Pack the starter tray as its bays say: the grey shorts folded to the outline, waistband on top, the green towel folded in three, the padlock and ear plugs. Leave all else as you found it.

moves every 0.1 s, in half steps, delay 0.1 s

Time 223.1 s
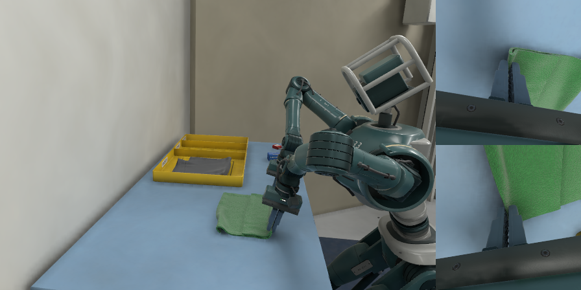C515 R558632560476597504404476515004e586535617 L548632493476597504404476515003e562548424

hold
hold
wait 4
R500500500500500500510e498508508 L503500499500500500510
R502500501500498500522e498514513 L503500499500500500522
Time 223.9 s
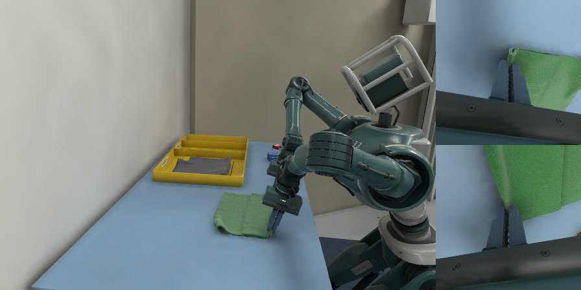C515 R558632560476597504404476515004e585535617 L548633493476597504404476515003e562548424

L503498499
R502498501500500500517 L503496499500500500518
R503492499 L504492500
R504488500500500500506 L504488500498500499506
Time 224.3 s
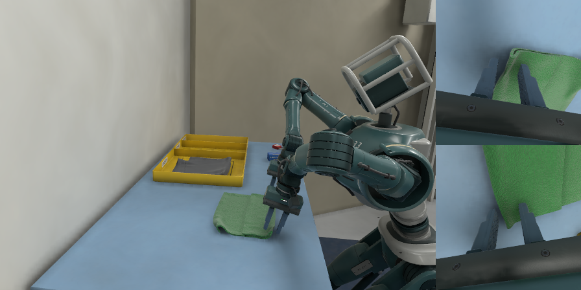C515 R559632560476597504404476514034e585536619 L549632493476597504404476515034e562548423

R504482500500500496500 L504482500497500496500
R504474500500500491500 L503474499499500493500
R500462500499500488500 L501464498499500488500
R496456500497500488500 L496456500499500488500
